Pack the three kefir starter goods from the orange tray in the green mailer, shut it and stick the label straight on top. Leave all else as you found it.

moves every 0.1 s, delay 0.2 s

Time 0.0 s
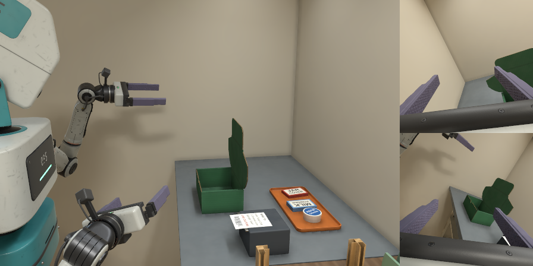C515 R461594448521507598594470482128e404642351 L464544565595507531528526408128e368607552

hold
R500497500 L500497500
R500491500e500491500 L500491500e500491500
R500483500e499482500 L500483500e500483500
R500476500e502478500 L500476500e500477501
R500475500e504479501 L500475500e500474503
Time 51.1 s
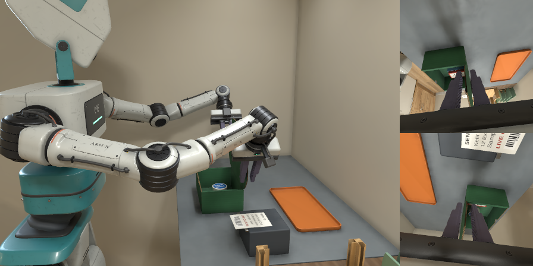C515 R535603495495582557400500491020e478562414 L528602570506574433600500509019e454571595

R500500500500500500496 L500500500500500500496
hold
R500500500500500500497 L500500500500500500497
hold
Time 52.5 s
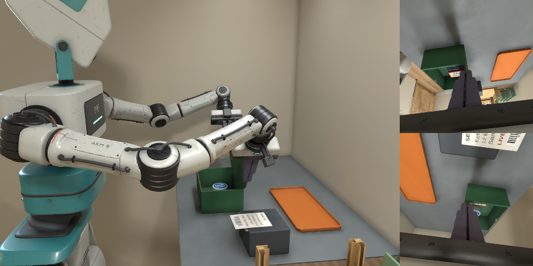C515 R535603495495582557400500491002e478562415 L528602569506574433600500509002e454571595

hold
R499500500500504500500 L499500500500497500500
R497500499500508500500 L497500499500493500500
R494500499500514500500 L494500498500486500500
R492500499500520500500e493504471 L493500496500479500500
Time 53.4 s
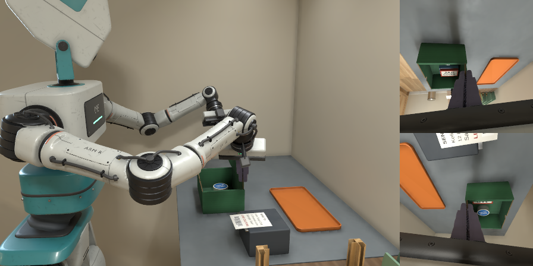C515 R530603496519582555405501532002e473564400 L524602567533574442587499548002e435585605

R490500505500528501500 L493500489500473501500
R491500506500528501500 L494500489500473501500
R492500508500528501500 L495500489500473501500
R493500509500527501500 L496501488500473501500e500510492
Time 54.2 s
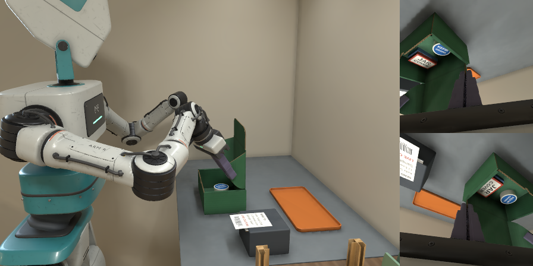C515 R524603501552582525457500590002e477564415 L519602559565574483526499597002e425595603

R496504507501520495500 L500504489500481495500
R496506504502514490500 L498507492500486490500
R494509501503507485500 L494510495501493485500
R494511499503502482500e497511499 L493512497502498481500
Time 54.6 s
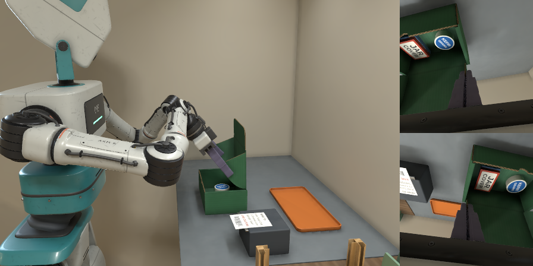C515 R522604505565576505492500600002e478566428 L519603554573568508489500599002e429601594

R494512498502500480500e497511497 L494513499503501480500
R494513498502500480500e496513500 L495513499503501480500
R495513498502499481500e495514502 L495513500503501481500
R496511498502499483500e496512502 L495512500503502483500
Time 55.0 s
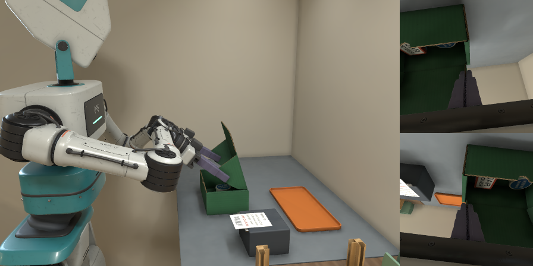C515 R519609505585553506494499600002e477571427 L516608553590542511488501599002e408607597

R498508499501499488500 L496509500503502488500
R499505500500499493500 L498506500502501493500
R500502500500500497500 L499504500
R500501500500500499500
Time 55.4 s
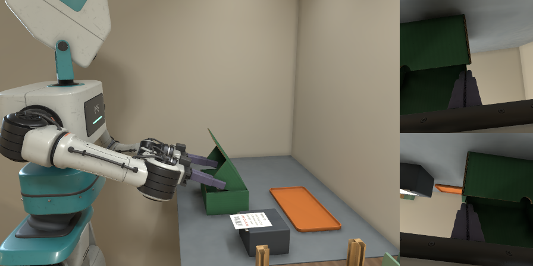C515 R518612505593536508492499600002e475575428 L514611553597524509490501600002e394608597

hold
hold
R500500500500500500518
hold
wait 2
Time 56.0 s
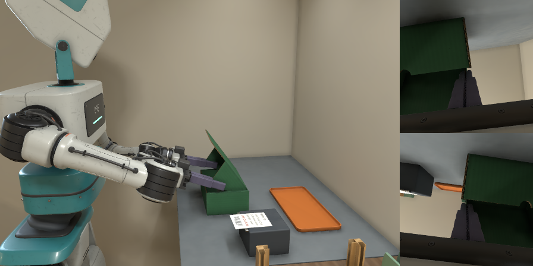C515 R518613504594534508492499600003e475576428 L514612553597522509490501600002e394608596

hold
hold
R498499500500500499500
R493497499500500498500
R485494498500499497500
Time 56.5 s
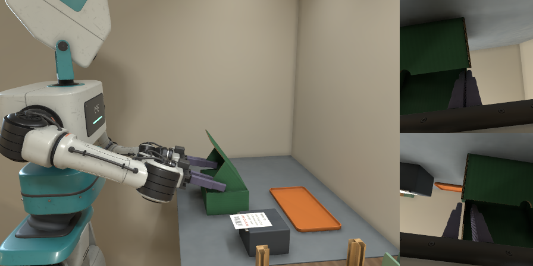C515 R518613504594534508492499600020e475576428 L514612553597522509490501600002e394608596

R478491497500498496500
R478487497498494499500
R483483496494488505500e508479480
R492478494490483510537e511464466
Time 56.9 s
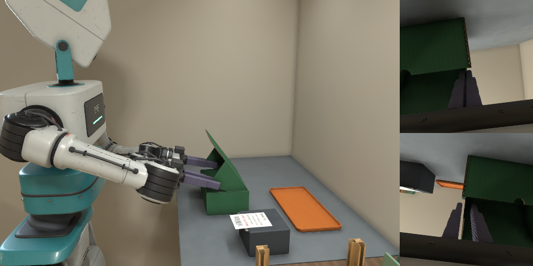C515 R510610504595530511489500599020e475576427 L514612553597522509490501600002e394608596

R499473493487481512500e509457457
R503468491486481511500e504453455
R506465488486482510500e498452456
R507465487487483509500e492455457 Le501499501
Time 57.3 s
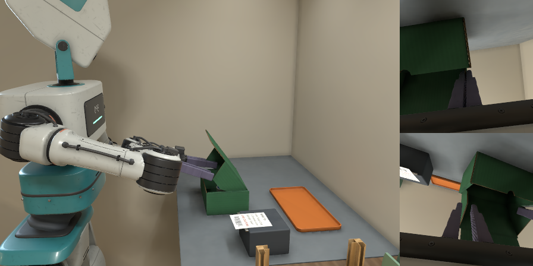C515 R508599501584547528463511592021e477558410 L514612553597522509490501600002e394608597

R507466487488482508500
R507468490489482507500
R507470494491482506500
R507473501492481506500
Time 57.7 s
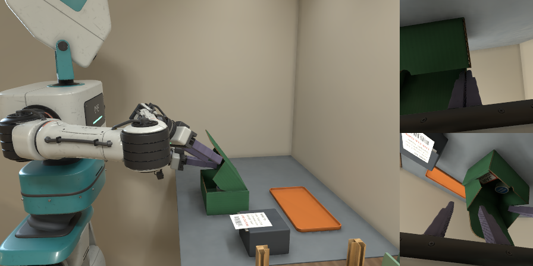C515 R510584495568563538438520576057e472541394 L514612553597522509490501600002e394608597

R508476508493481505500
R509480517494481504500
R509484525494480503500
R508491533494478502500
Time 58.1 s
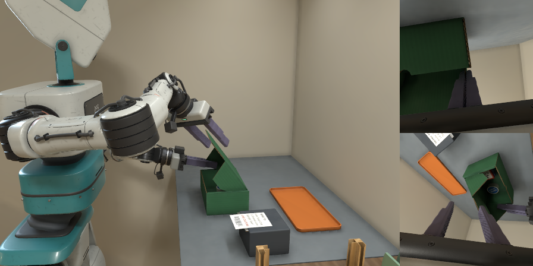C515 R514572497550573547418521553057e470534392 L514612553597522509490500600002e394608597

R507499539494477501500
R506509541493476500500
R504516541492476498500e510504549
R500519535493480496500e506503542
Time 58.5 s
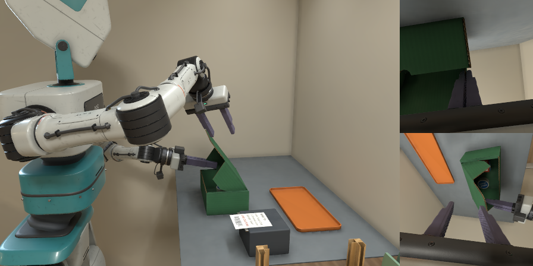C515 R518569512529579554404521521057e477534409 L514612553597522509490500600002e394608597

R494519525495486495500
R490517516498492494500
R488515510500497493500
R488516508501500492500
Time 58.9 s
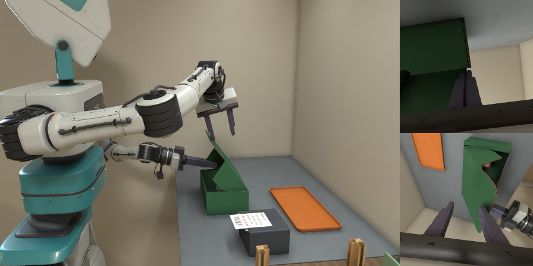C515 R518576525518583552404526493057e479536422 L514612553597522509490501600002e394608597

R489519509501501492500 L501499500
R492521509501500493500
R495522509502500493500
R497522507502501495500
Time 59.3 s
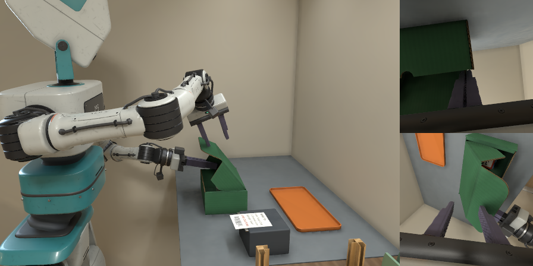C515 R513582529527581552407537491057e479537421 L514612553597522509490501599002e394608597

R498521505e501508502
R501520503500500503500e501509504
R506520501499500510500e501512506
R510518501498501516500e501513513
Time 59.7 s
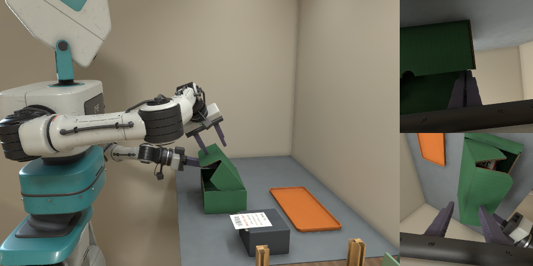C515 R512590531531579553409542492057e480540422 L514612553597522509490502599002e394608597

R512514501497501518500e500513517
R509511501498500516500e500510519
R507506500499500512500
R505504499499501506500
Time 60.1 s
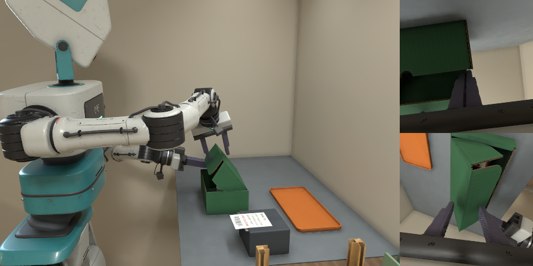C515 R516596532512585551402519491057e480545429 L514612553597523510490501599002e394609597

hold
R502501499500501500500
hold
hold
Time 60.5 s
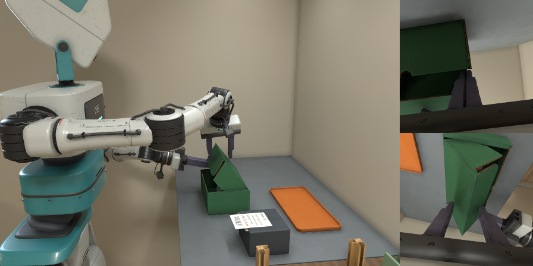C515 R516597532504586551401510491057e480546431 L514612553597523510490500599002e395609597

R502501500500501499496 L500498499500501499515
hold
hold
R502501500500500499496
hold
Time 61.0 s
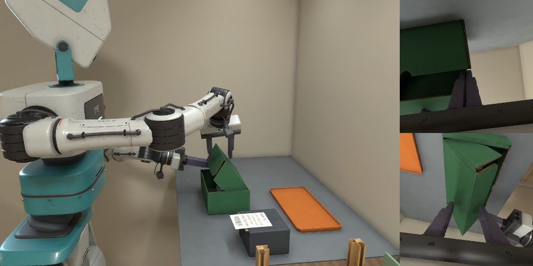C515 R517597532504586551401510491053e480546431 L514612553597523510490500600006e395609597

R501501499500500500496 L500501501
hold
R500501499500500500496
hold
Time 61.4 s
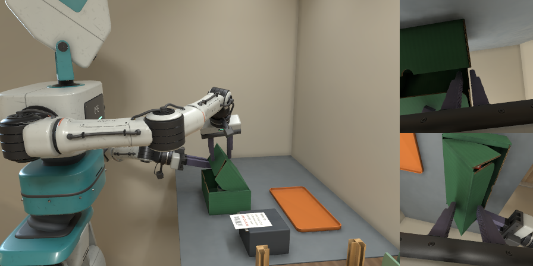C515 R517597532504586551401510491048e480546431 L514612553597523509491500600017e394608597

R500501500500500500497
hold
hold
hold
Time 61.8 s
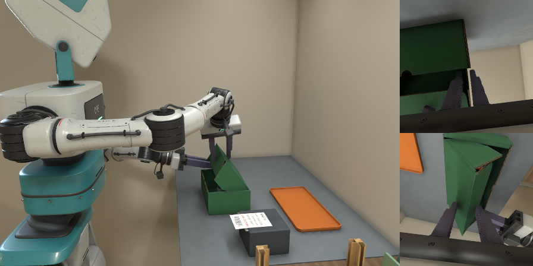C515 R517597532505586551401511491042e480546431 L514612553597523509491500600017e394608597

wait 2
R500501500500500500504 L495499499500500499500
L489498498500500497500
L480497498501500495500
L474495499501500493500
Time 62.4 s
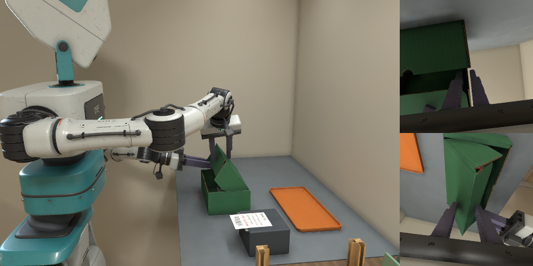C515 R517597532505586551401511491044e480546431 L511611552598520509491501600017e392608597

R500502500 L474495504501500493500
R499503500500500498497 L478496512501499495500e473484508
R497506499500501493500 L486497519501499497500e482480514
R495510499501501488509 L494498521e489481516
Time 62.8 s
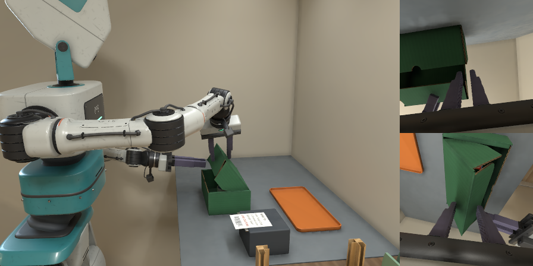C515 R517598532505586551401512491047e480546430 L501610555599512509491500600017e378604599

R493512499502500485500 L498499516
R491514498502500484500 L499500508
R491516498502500484500
R492516498502499484500
